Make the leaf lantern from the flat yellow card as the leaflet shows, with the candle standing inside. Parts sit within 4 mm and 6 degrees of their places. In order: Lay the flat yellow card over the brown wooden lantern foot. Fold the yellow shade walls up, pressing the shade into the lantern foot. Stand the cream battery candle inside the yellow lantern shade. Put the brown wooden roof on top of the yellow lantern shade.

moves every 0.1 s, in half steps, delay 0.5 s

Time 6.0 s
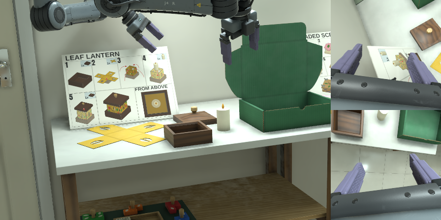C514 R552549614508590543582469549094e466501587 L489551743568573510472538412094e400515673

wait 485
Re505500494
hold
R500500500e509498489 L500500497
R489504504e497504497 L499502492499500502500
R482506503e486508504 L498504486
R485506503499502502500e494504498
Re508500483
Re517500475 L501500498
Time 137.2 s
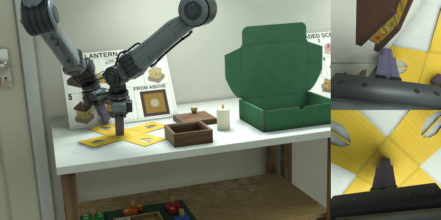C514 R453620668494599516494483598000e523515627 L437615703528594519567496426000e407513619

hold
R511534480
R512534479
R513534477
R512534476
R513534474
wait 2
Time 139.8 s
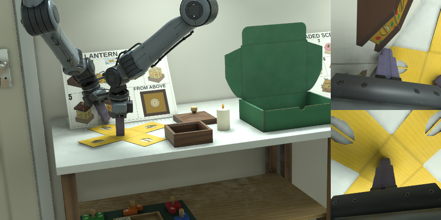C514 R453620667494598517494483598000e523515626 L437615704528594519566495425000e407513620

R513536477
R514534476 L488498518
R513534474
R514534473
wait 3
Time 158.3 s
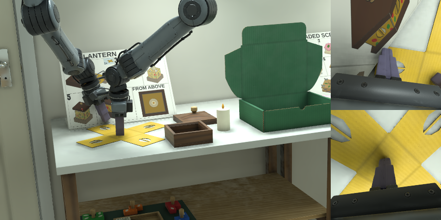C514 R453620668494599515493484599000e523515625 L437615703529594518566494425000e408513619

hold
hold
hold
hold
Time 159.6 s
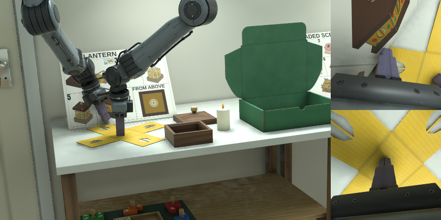C514 R453620667494599514493485599000e523515625 L437615703529594518566494425000e408513619

hold
L496502505
hold
hold
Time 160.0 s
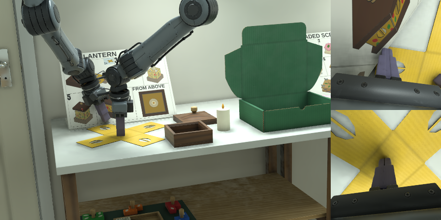C514 R454620666494599514493486599000e523515624 L437615703529594518566494425000e408513620

hold
hold
hold
hold
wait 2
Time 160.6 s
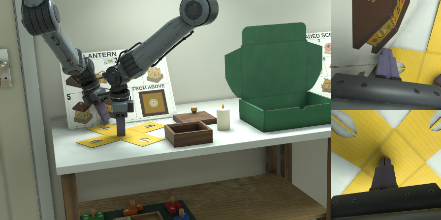C514 R454620666495599514493486599000e523515624 L437615704529594518566494425000e408513620

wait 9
R500518500
hold
R500520500
hold
R500520500
hold
hold
hold
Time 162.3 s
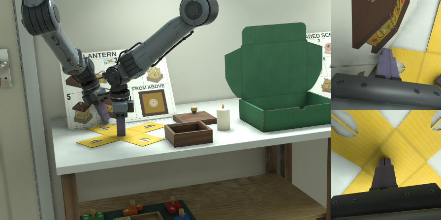C514 R454620665495599514493486599000e523515624 L437615704529594518566494425000e408513620

R502520501
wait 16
R500522500
hold
R501522498
hold
hold
R501524498
hold
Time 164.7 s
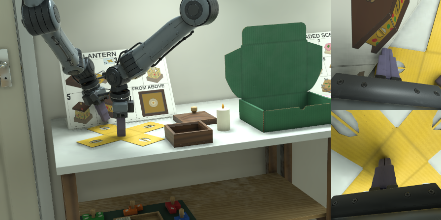C514 R454620665495599514493486599000e523515624 L437615704529594518566494425000e408513620

R503524497
hold
hold
hold
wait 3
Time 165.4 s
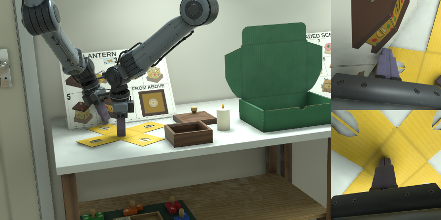C514 R454620665495599514493485599000e523514624 L437615704529594518566494425000e408513620

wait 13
R504522495 L498502499
hold
R502520494
R503520493
hold
hold
hold
hold
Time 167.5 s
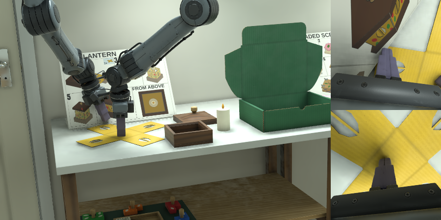C514 R454620665495599514493485599000e524515624 L437615704529594518566495425000e408513620

hold
hold
hold
hold
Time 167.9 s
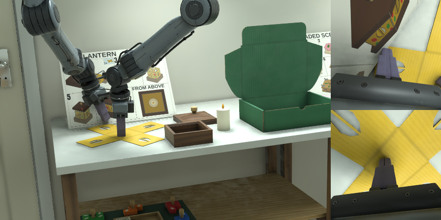C514 R454620665495599514493485599000e524515623 L437615704529594518566494425000e408513620

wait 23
L499500502
R503520500
R503522500
hold
R503522500
hold
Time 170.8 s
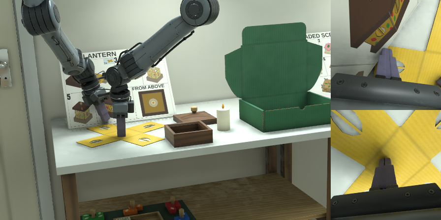C514 R454620664495599514493486599000e524514623 L437615704528594518566494425000e408513620

R504524498
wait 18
R504522498 L499500502
L497500503
R505522497
hold
R505520497 L497500503
hold
hold
R504520495
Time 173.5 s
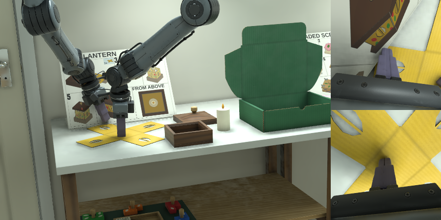C514 R454620664494599514493485599000e524514623 L437615704528594518566494425000e408513620

hold
hold
hold
hold
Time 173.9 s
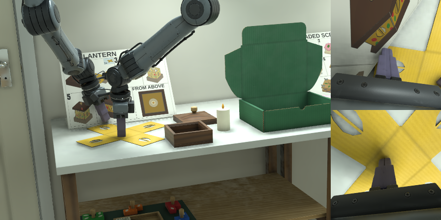C514 R454620664494599514493485599000e524514623 L437615704529594518566494425000e408513620

R504518498
hold
hold
hold
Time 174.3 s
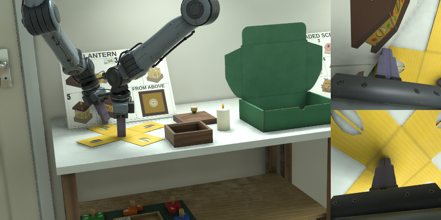C514 R454620664494599514493485599000e524514623 L437615704529594518566494425000e408513620

L497500503
hold
hold
hold
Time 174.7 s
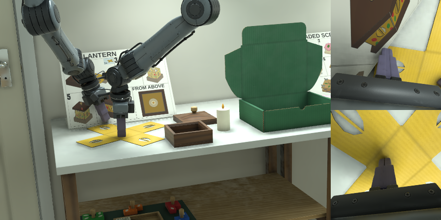C514 R455620663494599514493486599000e524514623 L437615704529594518566494425000e408513620

hold
hold
hold
hold
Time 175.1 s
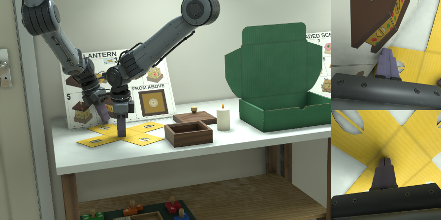C514 R455620663494599514493486599000e524514623 L437615704529594518566494425000e408513620

hold
hold
hold
R503518500
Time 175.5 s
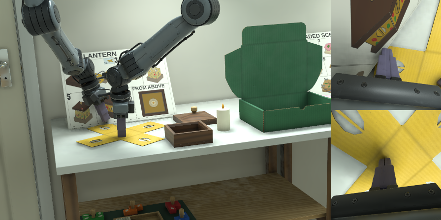C514 R455620663495599514493486599000e524514623 L437615704529594518566494425000e408513620

L497500503
R504516498
hold
R503516497
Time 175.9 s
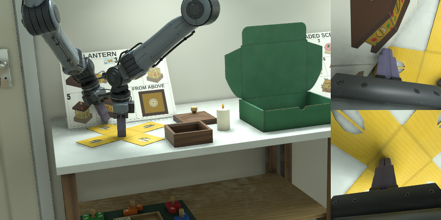C514 R455620663495599514493486599000e524514623 L437615704529594518566494425000e408513620

hold
hold
hold
hold
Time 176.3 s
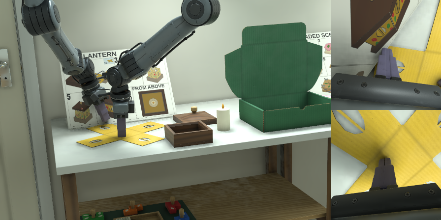C514 R455620663494599514493486599000e525514623 L437615704529594518566494425000e408513620

hold
hold
hold
R503516500
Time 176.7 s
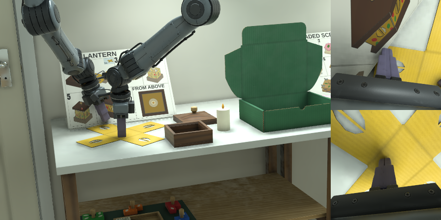C514 R455620663494599514493486599000e524514623 L437615704529594518566494425000e408513620

hold
hold
hold
hold
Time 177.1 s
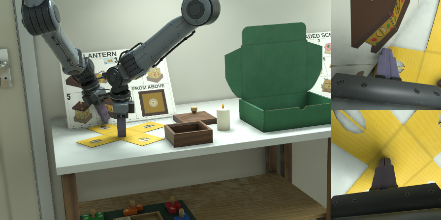C514 R455620663494599514493486599000e525514622 L437615704529594518566494425000e408513620

hold
hold
hold
hold
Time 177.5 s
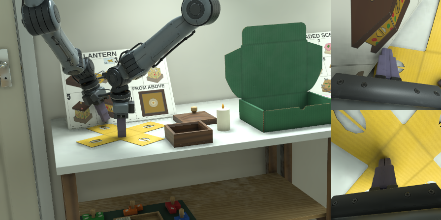C514 R455620663494599514493486599000e525514622 L437615704529594518566494425000e408513620

hold
hold
hold
hold
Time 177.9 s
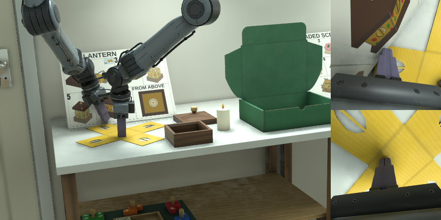C514 R455620663494599514493486599000e525514622 L437615704529594518566494425000e408513620

hold
hold
R503514500
hold
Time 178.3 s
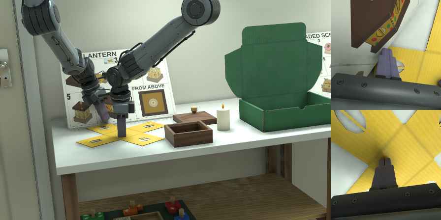C514 R455620663494599514493486599000e525514622 L437615704528594518566494425000e408513620

R504514498
hold
R504512498
hold
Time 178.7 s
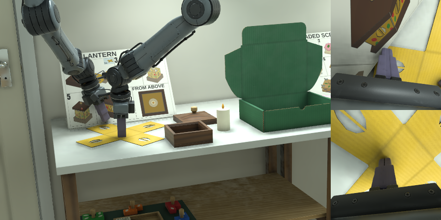C514 R455620663494599514493486599000e525514622 L437615704529594518566494425000e408513620

R505512497
L500502500
hold
hold
hold
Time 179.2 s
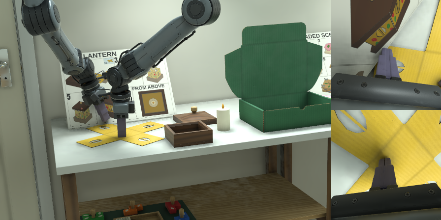C514 R455620663494599514493485599000e525514622 L437615704529594518566494425000e408513620

hold
R504512498
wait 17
R503502497e506500505
R503492497500500500514
R498482506
R490472515
R491476521
R492484522
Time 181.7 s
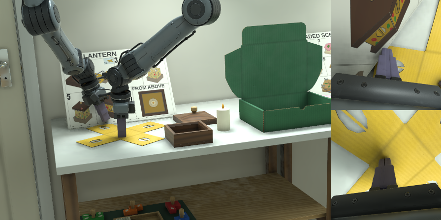C514 R455620662494599514493486599000e526514622 L437615704528594518566495425000e408513620

hold
R499498504
hold
hold
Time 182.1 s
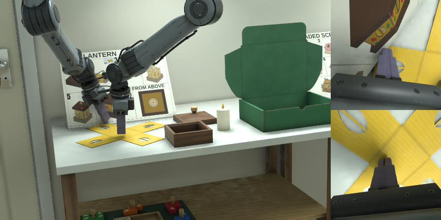C514 R454615664494599514493486599014e527514623 L437615704528594518566495425000e408513620

hold
hold
hold
hold
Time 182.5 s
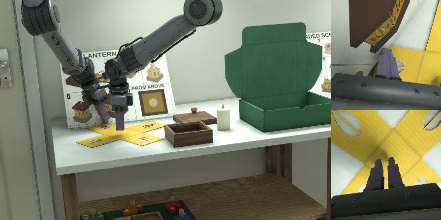C514 R453614666494599514493486599014e526514623 L437615704528594518566495425000e408513620

hold
hold
hold
hold
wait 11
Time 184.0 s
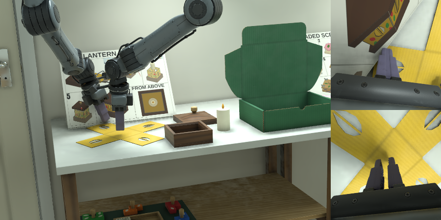C514 R453614666494599514493486599014e526514623 L437615704528594518566495425000e408513620

hold
hold
hold
hold
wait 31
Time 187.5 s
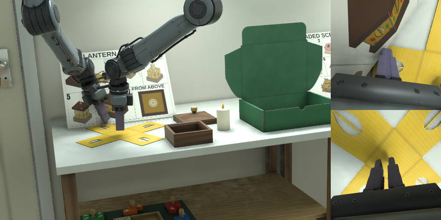C514 R453614666494599514493486599014e526514623 L437615704528594518566495425000e408513620

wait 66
L500498500
hold
Re507512501 Le496512492
R500498500e513522500 Le498522486
R500498500e514526498 Le501526483
Re514528498 Le502526481
Re515532497 L500498500e502530481
Re517536498 Le503534480
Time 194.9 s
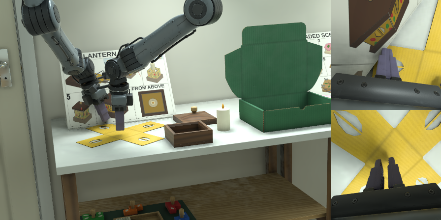C514 R453614666494599514493486599014e527515623 L437615704528594518566495425000e407514620

Re517538501 Le505536481
Re516538503 Le504538483
Re516538503 Le504536485
Re513536503 Le504536485
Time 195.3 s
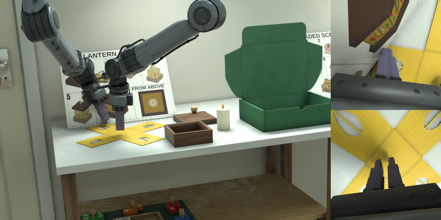C514 R453614666494599514493485599014e530521623 L437615704528594518566495425000e408520616

Re512534504 Le504534488
Re511532506 L500502500e503530490
Re508526506 Le503526493
R500502500e506522505 Le505520494
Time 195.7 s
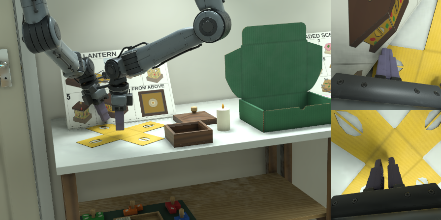C514 R453614666494599514493485599014e534530623 L437615704528594518566495425000e409529612

Re505516504 L500502500
hold
hold
hold
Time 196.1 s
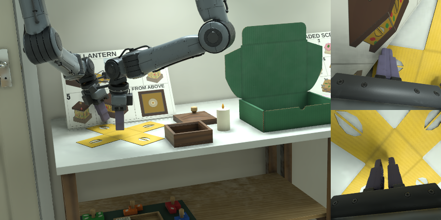C514 R453614666494599514493485599014e537537624 L437615704528594518566495425000e409535609

hold
hold
hold
hold
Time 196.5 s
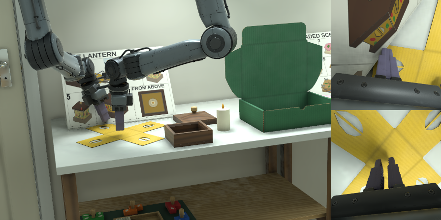C514 R453614666494599514493486599014e537539625 L437615704528594518566495425000e410537609

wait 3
R496502505500502500486
R494504511
R491506518500500503500
R487508523
R488508524500500503500
R489508520
R494508511
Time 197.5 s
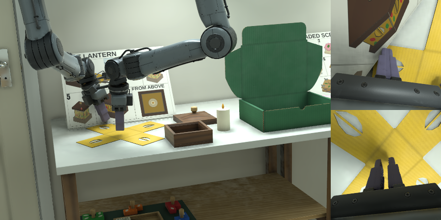C514 R453614667494599514494486599014e536539625 L437615704528594518566495425000e410537609

R498508506
R499512502
R500518500
R501520498
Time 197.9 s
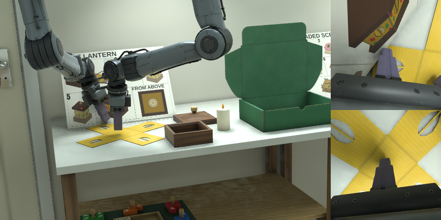C514 R450616672492599514494485599000e532540624 L437615704528594518566495425000e410537609

R500518500
R500518500
R501520498
R501520496
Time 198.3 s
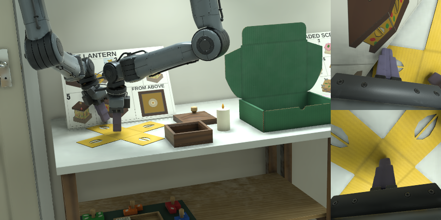C514 R450618673492599514494485599000e530540624 L437615704528594518566495425000e410537609

R503520493 L496500502
R504522485
R508524478 L497498500
R508526473
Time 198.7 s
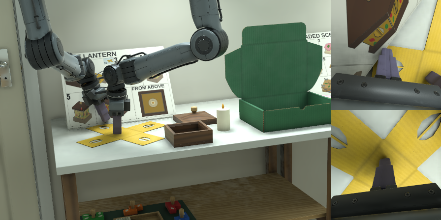C514 R450620673493599514494485599000e530540624 L437615704528594518566494425000e410537609

R511526470
R512526469 L497500500
R511526470e506500489
hold
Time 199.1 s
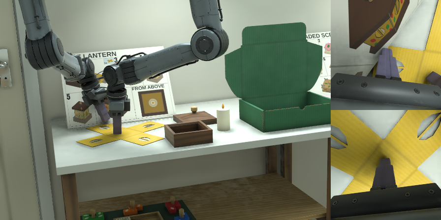C514 R450620672492599515495484599000e531540624 L437615705529594518566494425000e410537609

R509528476
hold
hold
hold
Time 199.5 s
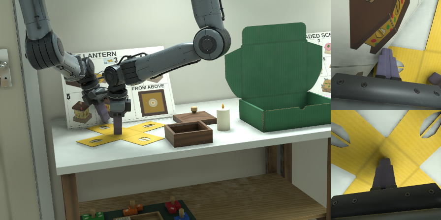C514 R451620671492598517495483598000e533540624 L437615705529594517566494425000e410537609

hold
hold
hold
hold
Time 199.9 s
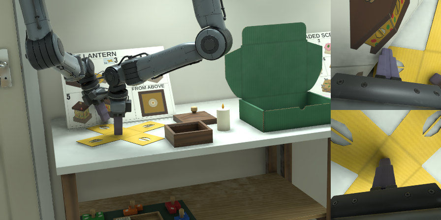C514 R451620670492598516494483598000e534540624 L437615705529594517566494425000e410537609

hold
hold
hold
hold
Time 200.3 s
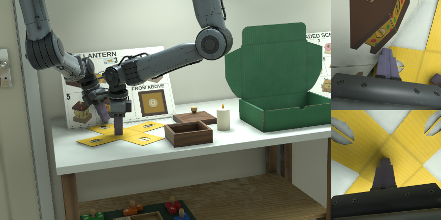C514 R451620669492598516494484598000e534540624 L437615705529594518566494425000e410537609

R502526491
hold
hold
hold
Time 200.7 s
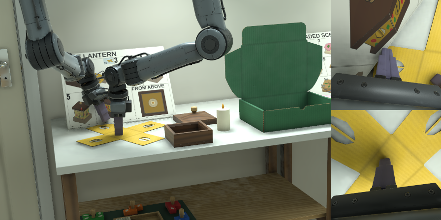C514 R452620669493599515494484599000e533540624 L437615704529594518566494425000e410537609

L497500503
R502526491
hold
R502528491
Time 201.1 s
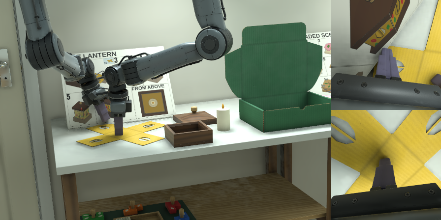C514 R452620669493599515494484599000e533540624 L437615704529594518566494425000e410537609

hold
R502528491
L497500503
hold
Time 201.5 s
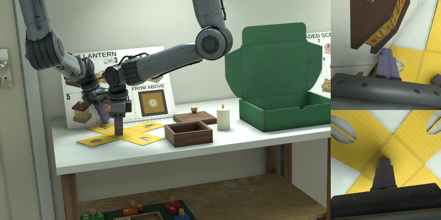C514 R452620668493599515494484599000e534540624 L437615705529594517566494425000e410537609

hold
hold
hold
hold
